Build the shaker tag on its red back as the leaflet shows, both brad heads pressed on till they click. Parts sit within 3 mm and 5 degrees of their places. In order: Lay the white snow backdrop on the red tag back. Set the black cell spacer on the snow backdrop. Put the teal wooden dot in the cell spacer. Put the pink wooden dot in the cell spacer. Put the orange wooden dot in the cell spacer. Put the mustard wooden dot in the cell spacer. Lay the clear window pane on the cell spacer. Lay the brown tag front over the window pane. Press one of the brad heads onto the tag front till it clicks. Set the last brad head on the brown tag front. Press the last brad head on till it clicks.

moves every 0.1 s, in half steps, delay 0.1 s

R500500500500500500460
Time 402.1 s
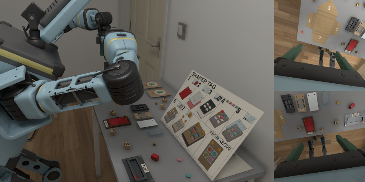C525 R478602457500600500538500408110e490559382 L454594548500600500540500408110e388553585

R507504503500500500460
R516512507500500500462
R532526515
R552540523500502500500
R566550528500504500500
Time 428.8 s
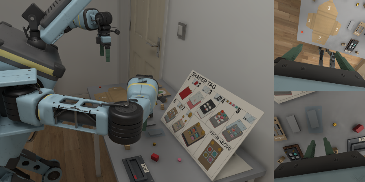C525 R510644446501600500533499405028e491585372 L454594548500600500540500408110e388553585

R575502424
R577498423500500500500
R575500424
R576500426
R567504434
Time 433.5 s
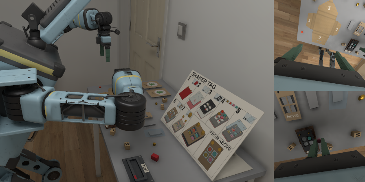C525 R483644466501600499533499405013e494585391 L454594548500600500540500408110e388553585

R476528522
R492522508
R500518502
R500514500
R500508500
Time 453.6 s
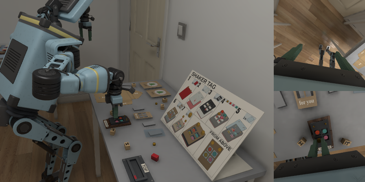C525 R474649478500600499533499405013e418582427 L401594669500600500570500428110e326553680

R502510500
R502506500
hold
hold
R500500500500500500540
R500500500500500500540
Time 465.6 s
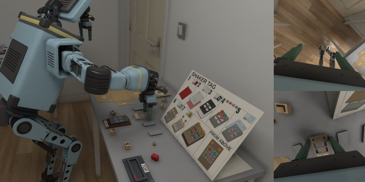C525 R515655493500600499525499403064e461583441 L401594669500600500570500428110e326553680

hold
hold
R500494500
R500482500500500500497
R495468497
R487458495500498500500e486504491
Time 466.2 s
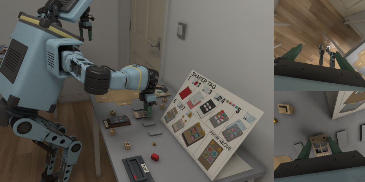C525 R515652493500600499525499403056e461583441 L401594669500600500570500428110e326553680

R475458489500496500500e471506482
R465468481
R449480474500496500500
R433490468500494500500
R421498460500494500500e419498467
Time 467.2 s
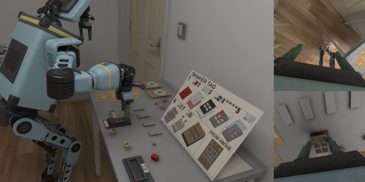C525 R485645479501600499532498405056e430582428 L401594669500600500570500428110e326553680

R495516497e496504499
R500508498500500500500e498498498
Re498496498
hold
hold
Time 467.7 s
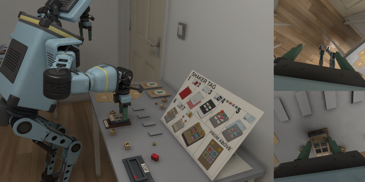C525 R484648478501600499533498406056e427582428 L401594669500600500570500428110e326553680

hold
R502504502
R502508502
R500510500
R500510500
R500510500
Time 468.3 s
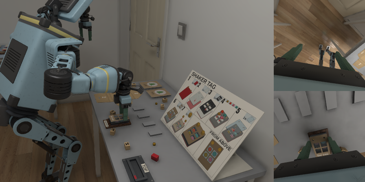C525 R484649478501600499533498405056e427582428 L401594669500600500570500428110e326553680

R500508500
hold
hold
hold
R500500500500500500510
hold
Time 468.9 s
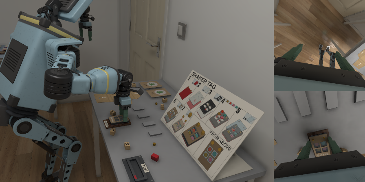C525 R484650478501600499533498405056e428582428 L401594669500600500570500428110e326553680

hold
hold
R500494500
R502482500
R510472490
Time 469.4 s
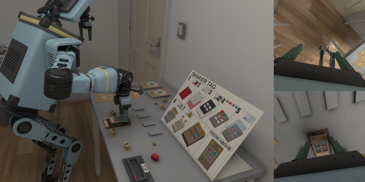C525 R484649478501600499533498405066e428582428 L401594669500600500570500428110e326553680

R523468472e494506499
R537474453
R554486437502500500500
R564496426e515500503
R565500424e521506503
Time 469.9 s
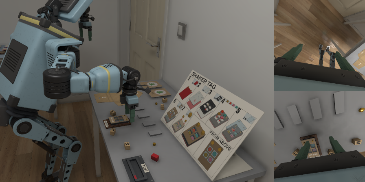C525 R494643466501600499533499405066e427581428 L401594669500600500570500428110e326553680

R565502424500500500500e530504506
R565502424e534502507
R563500425500500500500e541502509
R564500426e541504511
R557504434500500500500
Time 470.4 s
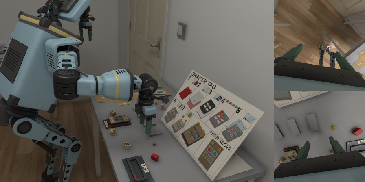C525 R511643445500600500533500405066e435582429 L401594669500600500570500428110e326553680

R547510444
R533516462
R516518482
R507514494
R502508498
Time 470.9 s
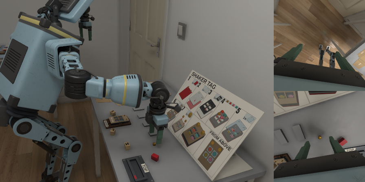C525 R520647435500600500533501406066e444583432 L401594669500600500570500428110e326553680

hold
hold
hold
R500508500500500500460
R498518500
R498528500
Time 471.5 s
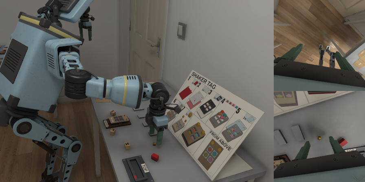C525 R520648434500600500533500405059e444583432 L401594669500600500570500428110e326553680

R498534500
R500528500
R500518500
R500508500
hold
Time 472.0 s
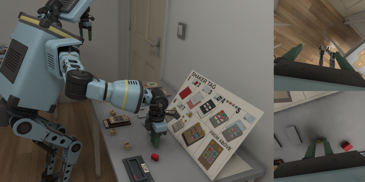C525 R520655434500600500533500406026e445584433 L401594669500600500570500428110e326553680

hold
R500500500500500500474
hold
hold
hold
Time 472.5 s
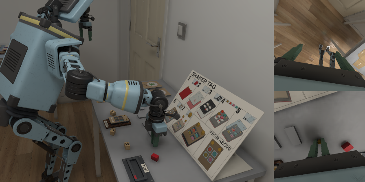C525 R520655434500600500533500406012e445584433 L401594669500600500570500428110e326553680

R500498500
R500486500
R498468502e489504496
R490450512e482500494
R481442525
R465454545
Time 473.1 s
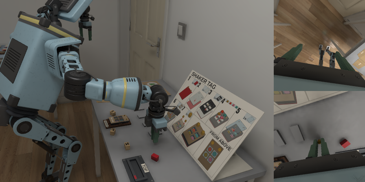C525 R519649436500600500533500405012e443584432 L401594669500600500570500428110e326553680

R453472564
R444486578500500500500
R437494586e465500491
R434498590500500500500e472504494
R434498590e476500495
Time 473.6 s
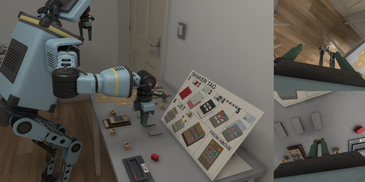C525 R506641454501600499533499405012e434582429 L401594669500600500570500428110e326553680

R434498590500500502500e489498498
R436500590e498500500
R444502580e504500501
R455506565500500500500e508502500
R472512541
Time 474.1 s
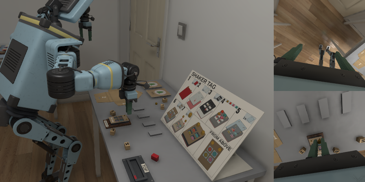C525 R489641477500600499533499405012e431582429 L401594669500600500570500428110e326553680

R484516522
R493512508
R498504502
hold
hold
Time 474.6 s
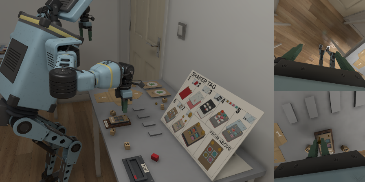C525 R485644483501600499533499405012e432581429 L401594669500600500570500428110e326553680

R502508500
R502516500
R502518500
R502516500
R500512500
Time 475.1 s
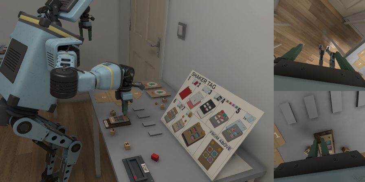C525 R486647483501600499533499405012e433581429 L401594669500600500570500428110e326553680

R500510500
R500510500
R500510500
R500510500
R500510500
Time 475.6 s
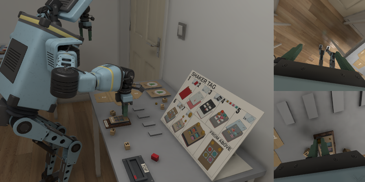C525 R486649483501600499533499405012e433581429 L401594669500600500570500428110e326553680

R500514500e502508502
R500516500
R500518500
R502518500
hold
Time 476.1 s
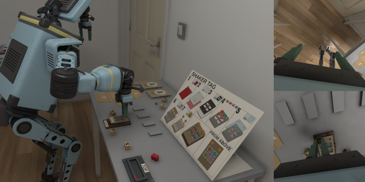C525 R486650483501600499533498405012e433582429 L401594669500600500570500428110e326553680

R500514500
R500506500
R500500500
R500496500
R500492500
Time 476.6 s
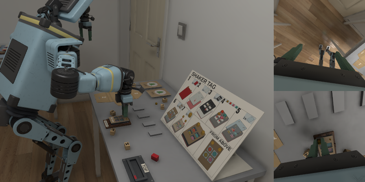C525 R486650483501600499533499405012e433582429 L401594669500600500570500428110e326553680

hold
hold
hold
R500504500
hold
hold
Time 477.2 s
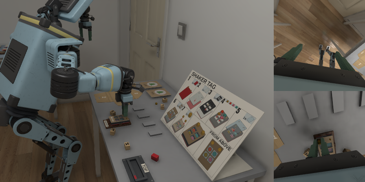C525 R486649483501600499533499405012e433581429 L401594669500600500570500428110e326553680

hold
R500502500
hold
R500502500
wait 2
R500500498500500500514
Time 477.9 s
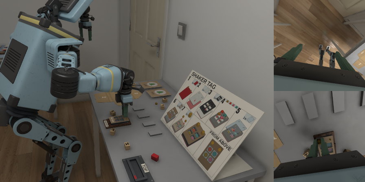C525 R486650483501600499533499405012e433581429 L401594669500600500570500428110e326553680

hold
R500500500
hold
R500498500
R500486502
R506474507
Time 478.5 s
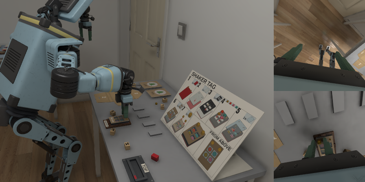C525 R486650483501600499533499405026e433581429 L401594669500600500570500428110e326553680

R524470523e532506507
R542472542e566510520
R561484560e591506531
R571494570e604506544
R574498574502500500500e602504553
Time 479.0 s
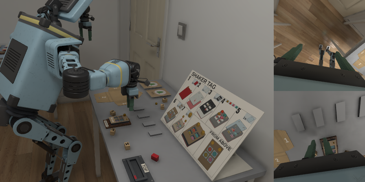C525 R494643492501600499533499405026e446582433 L401594669500600500570500428110e326553680

R574498574e593502557
R574498574502500500500e587502561
R574500574
R574500574502500500500
R571502572
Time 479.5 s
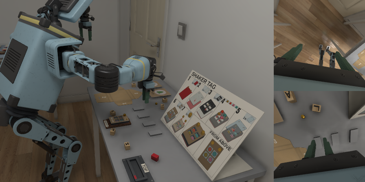C525 R515643512500600500533500405026e471583449 L401594669500600500570500428110e326553680

R561506562
R547510547
R528514526
R513516511
R505512503500500500500
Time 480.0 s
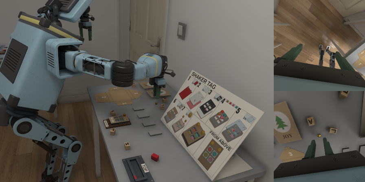C525 R530646527500600500533500405026e485584465 L401594669500600500570500428110e326553680

hold
hold
hold
R500508498
R500520498
R500532498
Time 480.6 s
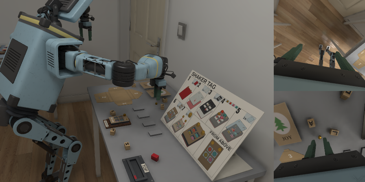C525 R530648527500600500533500405026e485585465 L401594669500600500570500428110e326553680

R500538498
R500530500
R500518500
R500508500
hold
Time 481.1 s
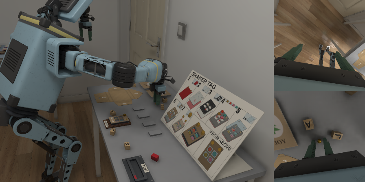C525 R530655527500600500533500405026e485586466 L401594669500600500570500428110e326553680

hold
hold
R500500500500500500474
hold
hold
hold
